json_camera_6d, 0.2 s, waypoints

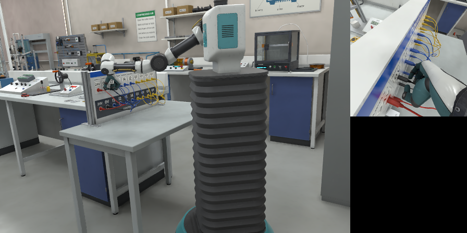R -420 -163 1851, -41 86 30, 58 -1 82, 8, tips 18 31 107, 18 64 108, 6 44 72, -10 40 65, -22 39 56. Base. Camera 1256, -6 -97 -25
{"arm": {"position": [-0.420, -0.163, 1.851], "rotation": [-0.706, -0.507, 0.495, 0.578, -0.008, 0.816], "gripper": 0.008, "thumb": [0.018, 0.031, 0.107], "index": [0.018, 0.064, 0.108], "middle": [0.006, 0.044, 0.072], "ring": [-0.010, 0.040, 0.065], "little": [-0.022, 0.039, 0.056]}, "base": [0.000, 0.000, 0.000]}

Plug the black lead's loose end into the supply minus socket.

{"arm": {"position": [-0.415, -0.173, 1.848], "rotation": [-0.706, -0.506, 0.496, 0.578, -0.008, 0.816], "gripper": 0.010, "thumb": [0.018, 0.030, 0.106], "index": [0.017, 0.067, 0.108], "middle": [0.006, 0.044, 0.077], "ring": [-0.010, 0.040, 0.066], "little": [-0.021, 0.039, 0.057]}, "base": [0.000, 0.000, 0.000]}
